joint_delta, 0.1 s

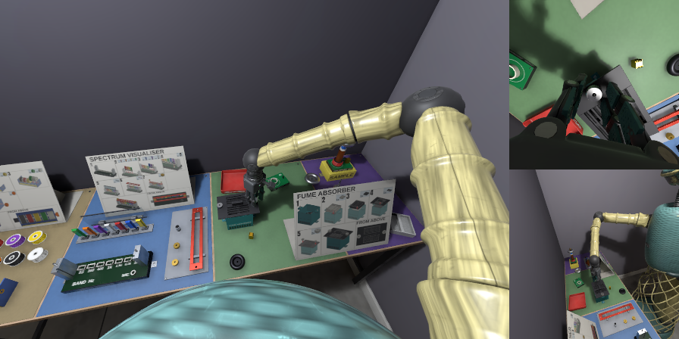R joints 100 17 57 105 -88 -58 31, 644 59 134, 0 0 -100, -81 58 0, 36. Torso joints 832. Base. Head 6 46. Camera 130 8 850, 69 7 -72, 10 -99 0

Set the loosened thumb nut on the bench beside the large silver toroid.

R504498497500503503750500 B500500500 E501500
